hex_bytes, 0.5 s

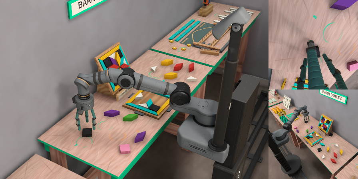R -270 1328 1626, 0 100 0, 83 0 56, 78. Base. Camera 1377, 0 55 83, 100 0 0

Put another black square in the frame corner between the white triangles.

80F8108D28008008008BC800800800
